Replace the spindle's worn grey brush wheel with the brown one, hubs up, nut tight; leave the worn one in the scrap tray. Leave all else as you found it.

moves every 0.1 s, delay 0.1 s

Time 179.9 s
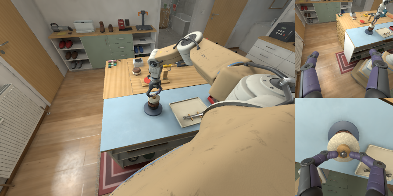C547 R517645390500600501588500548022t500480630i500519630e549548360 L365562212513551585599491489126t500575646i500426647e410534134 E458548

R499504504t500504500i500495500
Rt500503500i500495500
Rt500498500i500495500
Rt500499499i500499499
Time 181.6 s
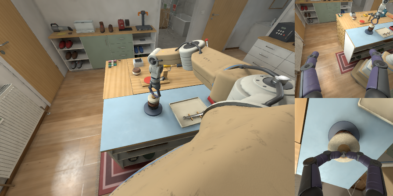C547 R517645390500600501531501405011t500485629i500513630e551555360 L365562212513551585599491489126t500575646i500426647e410534135 E458548

R498505506499557500500
R498505506499557500500
R498505506500558500500
R498505506500558500500
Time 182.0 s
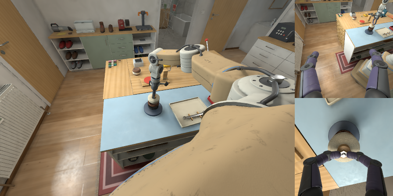C547 R517645390500600501452501412011t500485629i500513630e551558359 L365562212513551585599491489126t500575646i500426647e410534135 E458548

R498505507499557500500e503500500
R499505507499558500500e503497501
R499505507500558500500e504497502
R499505506500557500500e505497502
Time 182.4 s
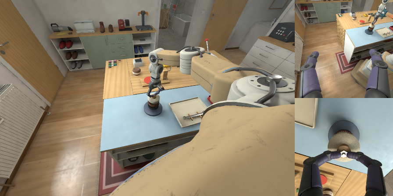C547 R517645390500600501403500476011t500485629i500514630e551558359 L365562212513551585599491490126t500575646i500426647e410534135 E458548

R499505506499557500500e504498501
R500505506499557500500e504498501
R500505506499557500500e505498501
R500505506500554500500e505497502
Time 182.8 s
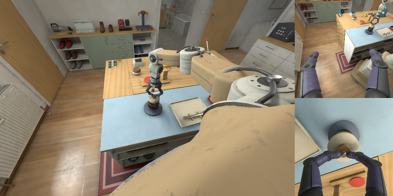C547 R517645390500600501416500554012t500485629i500513630e551558359 L365562212513551585599491490126t500575646i500426647e410534135 E458548

R500505506499535500500
R499505505499514500500
hold
hold
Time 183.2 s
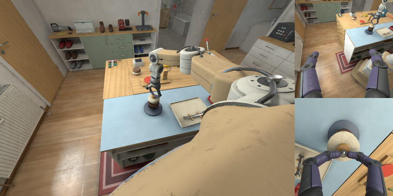C547 R517645390500600501437500577013t500484630i500514631e551558359 L365562212513551585599491489126t500575646i500426647e410534134 E458548

Rt500504498i500492496
Rt500501500i500497499
Rt500499500i500501500
Rt500497500i500503500
Rt500494500i500505500
R499503504t500494500i500507500
R498493504t500498500
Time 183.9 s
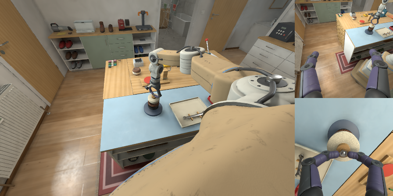C547 R517646390500600500437500577024t500478630i500518631e551558358 L365562212514551585599491489126t500575646i500426647e410534134 E458548

R498482504i500503500e509481505
R499478505e509477505
R499481504e507479504
R499490504e504486503
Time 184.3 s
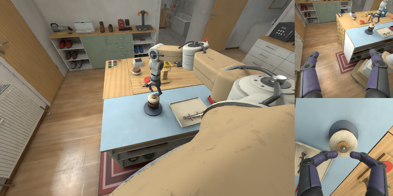C547 R517637390500600501436499577026t500478630i500521631e554552360 L365562212514551585599491489126t500575646i500426647e410534134 E458548

hold
hold
hold
hold
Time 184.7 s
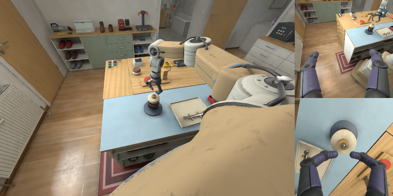C547 R517635390500600500436500577026t500478630i500521631e554550360 L365562212514551585599491489126t500575646i500426647e410534134 E458548

Rt500494506i500506506
Rt500479515i500522515
Rt500465516i500540516
Rt500458508i500544508
Ri500529501
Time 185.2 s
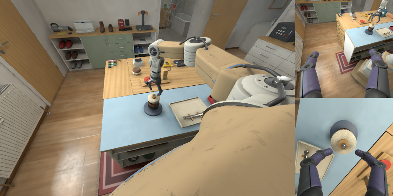C547 R517635390500600500436500577086t500449647i500552648e553550360 L365562212514551585599491489126t500575646i500426647e410534134 E458548

Rt500484498i500514498
Rt500494499
hold
hold
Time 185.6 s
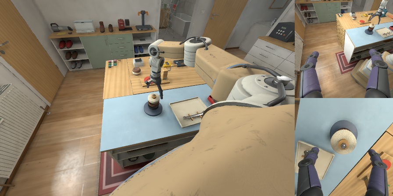C547 R517635390500600500436500577126t500426646i500573647e554550360 L365562212514551585599491489126t500575646i500426647e410534134 E458548

R510503510499492498500t500508500i500492500
R522504516499484497500t500513500i500488500e508486501
R531504520499479497500t500511500i500489500e512480502
R535505521499476496500t500508500i500490500e513480501
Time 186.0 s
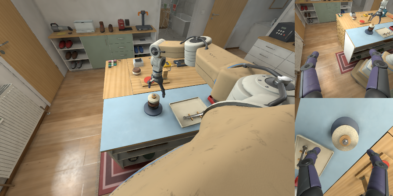C547 R523635393503600501425502567111t500436646i500564647e555547360 L365562212514551585599491489126t500575646i500426647e411534134 E458548

R538505521499473495500t500506500i500489500
R539505519499470494500t500505500i500489500
R539504516498468494500t500506500i500489500
R540504514497466493500t500507500i500489500
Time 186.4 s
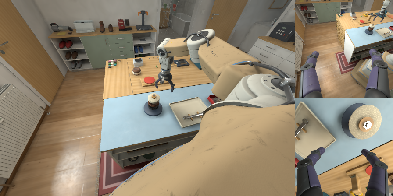C547 R539636399509600502405508532090t500444647i500551647e559545360 L365562212514551585599491489126t500575646i500426647e410534134 E458548

R542505510496465493500t500507500i500489500
R542505507495464493500t500508500i500489500
R541505502494463493500t500508500i500488500
R541505497494463493500t500508500i500488500
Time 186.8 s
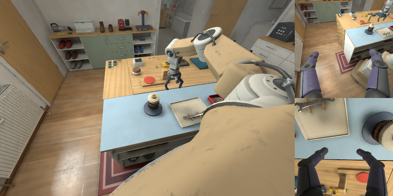C547 R559636400518598504405518473064t500455647i500536647e567543360 L365562212514551585599491489126t500575646i500426647e410534134 E458548

R540505493493462493500t500508500i500488500e543490491
R539507489492462493500t500511500i500494500e544495488
R535512486491464493500t500512500i500495500e539498488
R533519484491464492500t500513500e535501487
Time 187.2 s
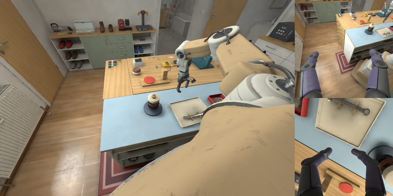C547 R576638395524597506435521427041t500468647i500526647e580543356 L365562212514551585599491489126t500575646i500426647e410534134 E458548

R528526482491465492500t500502499i500493498e531504486
R525531482491466492500t500504499i500499499e527508487
R523532481490468493500i500501500e522509489
R522532480490471493500e520507489
